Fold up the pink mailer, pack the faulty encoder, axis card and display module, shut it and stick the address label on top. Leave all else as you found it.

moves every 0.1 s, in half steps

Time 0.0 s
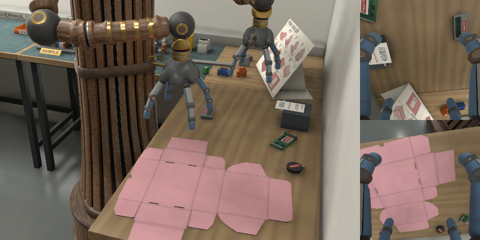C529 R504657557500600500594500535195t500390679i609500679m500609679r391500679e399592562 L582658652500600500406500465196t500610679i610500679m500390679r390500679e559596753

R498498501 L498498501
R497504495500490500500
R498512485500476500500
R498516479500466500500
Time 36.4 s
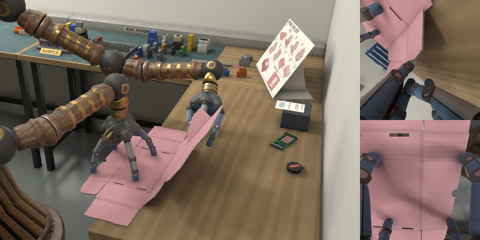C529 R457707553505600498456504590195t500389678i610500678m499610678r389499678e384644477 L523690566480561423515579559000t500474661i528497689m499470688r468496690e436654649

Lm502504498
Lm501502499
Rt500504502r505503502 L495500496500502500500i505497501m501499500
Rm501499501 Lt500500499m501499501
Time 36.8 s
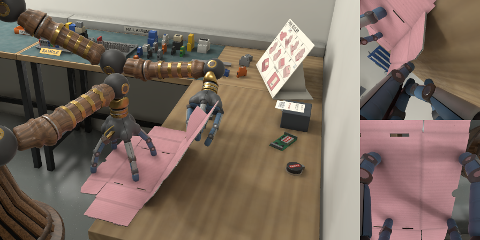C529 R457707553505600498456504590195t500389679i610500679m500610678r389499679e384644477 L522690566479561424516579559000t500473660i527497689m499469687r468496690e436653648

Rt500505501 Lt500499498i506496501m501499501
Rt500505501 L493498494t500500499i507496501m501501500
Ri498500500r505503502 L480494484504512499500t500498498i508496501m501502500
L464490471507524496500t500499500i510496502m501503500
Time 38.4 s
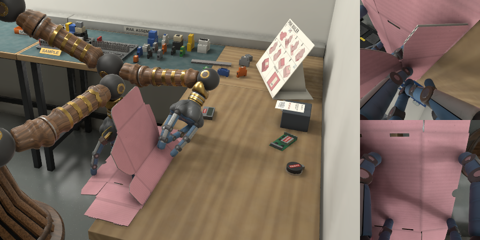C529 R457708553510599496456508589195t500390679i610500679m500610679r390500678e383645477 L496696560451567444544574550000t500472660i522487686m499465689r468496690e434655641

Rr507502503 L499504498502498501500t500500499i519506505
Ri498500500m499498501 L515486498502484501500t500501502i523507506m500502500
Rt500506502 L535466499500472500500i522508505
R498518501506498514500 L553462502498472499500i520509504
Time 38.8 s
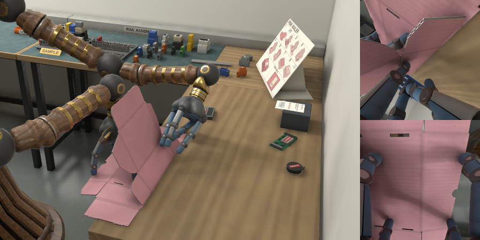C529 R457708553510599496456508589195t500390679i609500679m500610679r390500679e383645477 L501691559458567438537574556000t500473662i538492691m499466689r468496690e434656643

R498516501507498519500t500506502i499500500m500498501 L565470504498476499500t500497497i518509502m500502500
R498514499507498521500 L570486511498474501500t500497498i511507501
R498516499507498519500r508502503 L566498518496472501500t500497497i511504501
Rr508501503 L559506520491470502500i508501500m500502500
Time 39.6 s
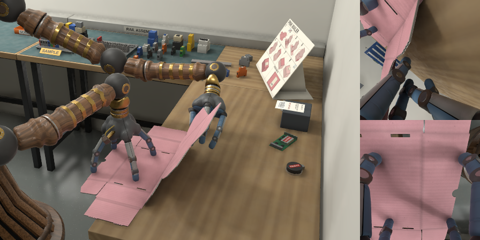C529 R457706553504600498455503589195t500390679i610500679m500610679r390501679e384644478 L527692565483559421511581558000t500472661i538498691m499463690r468496690e437651646

R496508501r508500503 L530512558501484498500t500499500i496495499
R498484501 L523508583505490497500t500498498i500497500m500505499e499504548
R502462501504500507500 L512504597509492498500t500499499m500504499e500504554
R516456496498500491500t500501500m500499500r503500501 L493494593509492498500t500497497i503500500
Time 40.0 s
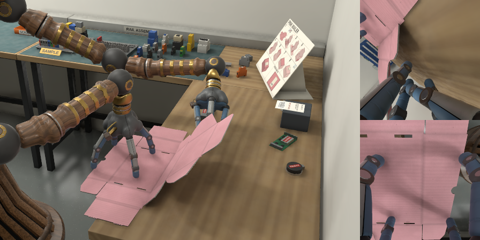C529 R458701553502600499455501590193t500396681i610500678m500608679r397501681e385642478 L532694583490563423507578562000t500473661i533495690m499464691r468496690e436654656

R525466490492500477500t500496498m500501499r496500498 L466492578505490497500i504500500m500504499
R528478487489500472500t500495498r494499498 L444490559502488499500
R528484487491500473500m500502500 L432488543499488502500i502500500
R530486488491500473500m500501500e499484489 L426488535498488501500i504500501
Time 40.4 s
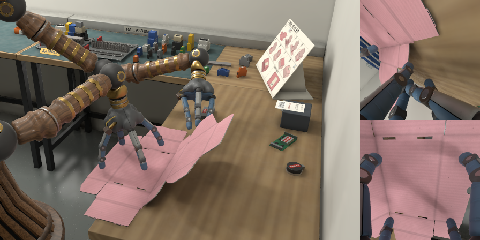C529 R465697550522597492457517589195t500391679i610500678m500610679r391500680e385639475 L520692596498564423502577564000t500473661i528495689m499464690r468496690e423671667

R535484487490500470500r498500499e499486489 L417488537498486501500t500498498m500503499
R535482485490500468500t500499500 L409486543498484501500
R535482485489500466500 L405486544496482501500t500499499i505500501
R537482485489500466500 L403488542496484501500i504500500m500501500
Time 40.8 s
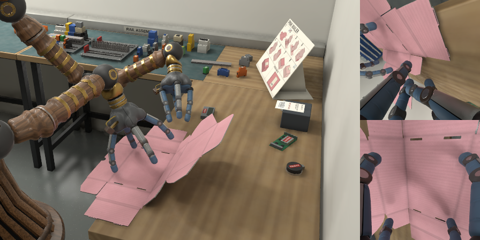C529 R475693547545588484464534587195t500390679i610500678m500610679r390500679e384637473 L501689606510563423493578562000t500473661i533495690m499465690r468496690e404689671

R539482486489500466500 L402494531498484501500
R540484484487502463500 L401500520498486501500
R540484484487502463500 L398508507498490501500i502500500
R540484484489500466500 L399514499499492502500m500503499
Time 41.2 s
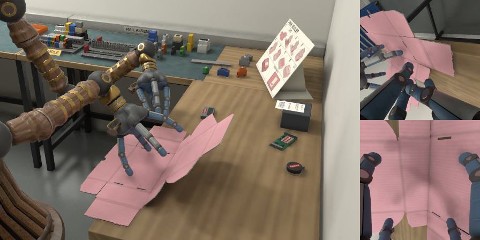C529 R485688544566572477475549583195t500390679i610500678m500610679r390500679e383637472 L480689610519562423487579560000t500473661i528495689m499463690r468496690e382702668

R538484484489500466500 L395520489499492502500m500504499
R533490486489500466500e498506501 L395524483499492502500i505500501
R524504490492500475500 L395526481499494502500m500502500
R514518494496500486500 L395526481501494502500
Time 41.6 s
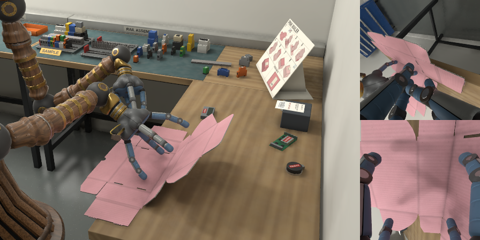C529 R492687541578556473486559580195t500390679i610500679m500610679r390500679e382638472 L457694607524561425482579559000t500473661i527495689m499464690r468496690e358710659

R505532497 L395526481501492502500i506500501
R498532499 L401530477499492502500m500504499
R496524499 L415540468
Ri504505499m505504499 L438552456500498500500
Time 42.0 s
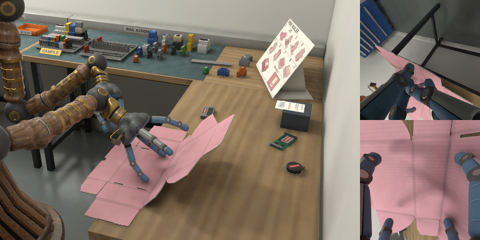C529 R492690541579555472487559580195t500390679i605494680m494605680r390500679e382641473 L438701601528561426479579558000t500473661i526495689m499465690r468496690e332711649

Rm506506498 L460566443e419490463
Ri507507498m506508498 L476570435
Ri508507498m507509497 L497562435
Ri509508497m508510497 L513550437t500499499m500502499
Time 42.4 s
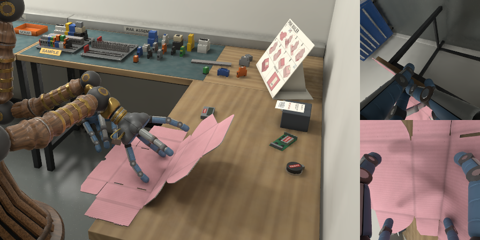C529 R492690541578556473486559580195t500390679i605494680m494605680r390500679e382640473 L434716587527562426479579558000t500473661i526495689m499465690r468496690e318710643

Ri510509497m509510496 L529538440
Ri511510496m510511496 L533526447
Ri512511496m510512495 L521512470m500499500
Rm511513495 L508502492500498500500t500499499m497497501
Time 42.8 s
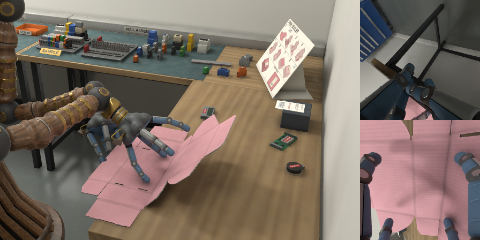C529 R493690541579555472487559580195t500390679i606494680m495605680r390500679e382640473 L439721578527561426479579558000t500473661i526495689m502468689r468497690e322710644

Ri513512495m512514495 Lt500500499
Ri513513495m513515494 Lm496497501
R498520499501500502500i514514494m513516494 L505494497m495499500
R505522495504498509500i514514494m514516493 L500482492501498502500t500498498
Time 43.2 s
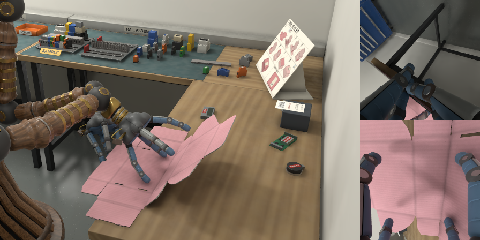C529 R493690540578556473486558580195t500390679i606495680m496606680r390500679e382640473 L439720578528561426479579557000t500475662i526495689m501469689r468497690e322710644

R510524493506498516500i515515493m515516492 L496470486501496502500m494499500
R511528491507498519500i515515493m515516492 L497464482502492501500
R511530491507496521500i515515492m515515492 L502460480500490500500t500499499m495498501
R510530493507496521500i516515492m515514493 L506454472496488499500
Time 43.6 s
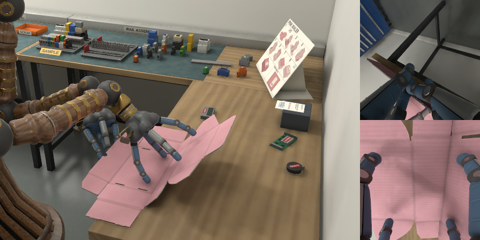C529 R497691539568569476477551583195t500390679i607500679m498611678r390500679e384636473 L438712574532561428475579556000t500475662i526495689m500469689r468497690e322710644

R505530495506498516500 L510448465494484498500
R499528498i516513493m515512494 L511446461494482498500t500499498m495498500
L512444464495482496500m496498500
R491526502i517513492m514510495 L513444468495484496500m496497500
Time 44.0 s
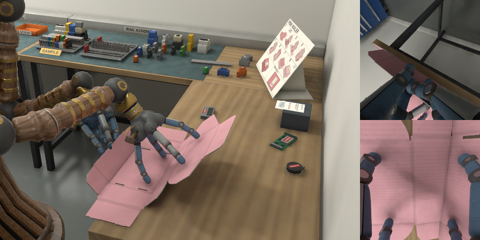C529 R498692538564574478474548584195t500390679i608501679m501613677r390500679e386635474 L441701567542558430470581549000t500476662i525495689m499470689r468497690e324711645

Ri517512492m513509496 L520444474495484496500t500498498
Rm513508496 L531448479491484493500t500499499
L538458482486484490500t500498498e519500497
Ri518512491m512507496 L547474480485482487500t500499499m497496502e504500493
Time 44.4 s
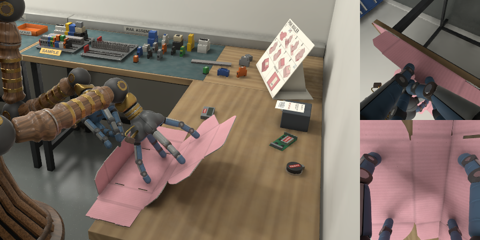C529 R498692538564574479473547584195t500390679i608500679m501613678r390500679e386635474 L448691562553551432468586540000t500475661i525495689m495466689r472502689e331711646

L553490480483480485500t500498499m502500500
Rm512506497 L553508480482480483500m504501499r494494501
Ri518512491 L547514482483484485500t500498499r493493501
Rm512505497 L524510490492490492500r492494502
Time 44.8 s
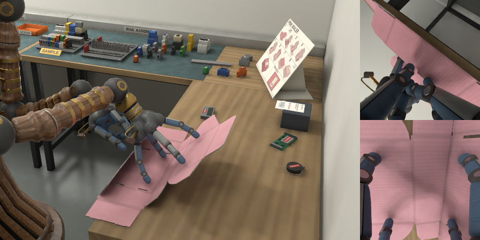C529 R498691538564574479473547584195t500390679i609500679m501612678r390500679e386635474 L459692558566538435473593526000t500473660i525495689m498466689r473497688e328711644

Ri518511491 L507504498m501501500r491495502
Ri519511491m511505497 Lt500499499r491497502
Rm511504498 Lr491499502
L493500502502504501500m501502500r491500502
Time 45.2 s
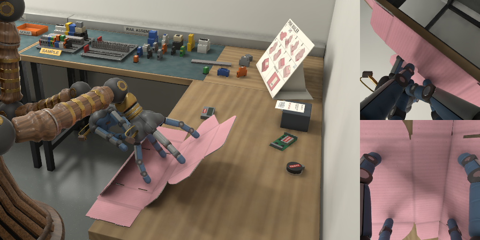C529 R498692539564574479473548584195t500390679i609500680m501612678r390500679e386635474 L459692558567537435473593526000t500473660i525495689m498465689r469493689e328711644

Ri519511490m511504498 L468496512510512509500t500498499r491501502
Rm511503498 L446496522517520515500m501503500
R490526499497502495500i520511490 L439500525518524517500m501499501r495503501
R487524501494502490500m510503498 L442514523517522515500t500499499m501500500r497504501
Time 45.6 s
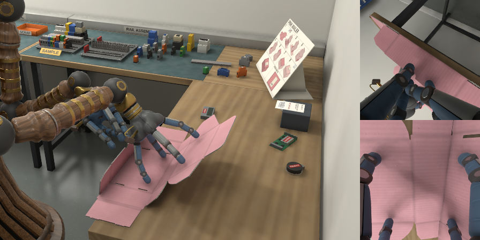C529 R498691539565573479474548584195t500390679i609500679m501612678r390500679e385635474 L448692562554550432469587539000t500472660i525495689m499463691r463494690e328711645

R483522501492500483500i520512490m510502498 L452532524515520513500m501503500r499503500
R479522502491502479500m510502499 L461546527514520510500r501503500
R479522502492502477500m510502499 L474546534510520507500r503501499
R481516503491502479500 L481530545509516507500t500499499r504500499
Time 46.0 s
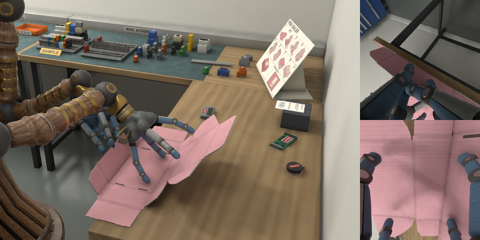C529 R495690540574563476480555581195t500390679i609500679m500611678r390500679e383637472 L440701569541558430471581550000t500473660i525495689m500462691r464497690e324711645

R481500503494502484500 L479490561510508507500m499507498r504499499
R479480502495502488500m510502499e494498492 L477454568512502508500
R474460503e499482489 L485436560518502511500m500503499r502500500
R473450501501502498500i510507494m497499500 L496434545522504512500m500503499
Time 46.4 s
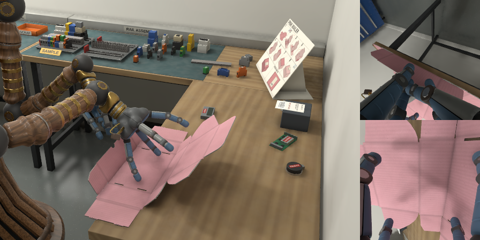C529 R491683540577558474484558580195t500390679i627511670m510612678r390500679e382637470 L437692582536567435467574559000t500473660i525495689m499464690r467497690e331712647

R475460491506506508500i491493505m492498501 L505442528523504513500r501500500
R477474485513510514500i484491508m491498501 L510452515522504512500m500502499
R479480486513510514500i484490508 L513452506518504511500
R482488489509506511500i490494505 L514454496512504508500e629472544
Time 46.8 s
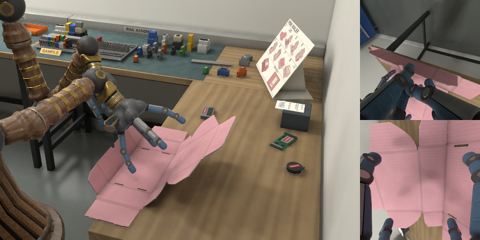C529 R486678537570566475484550585195t500390679i613503677m501610678r390500679e380634468 L440682585529578445463562569000t500472660i525495689m499465690r468497690e360710654

R488492492506504508500 L510468494509504505500m500499500e606470565
R490494493506504508500i498498501 L506492510511502505500t500499499m500499501e585468582
R490492493506504508500 L500502515510502507500e569470571
R488494492504504507500 L501496511509504507500t500499499m500500501e560470546
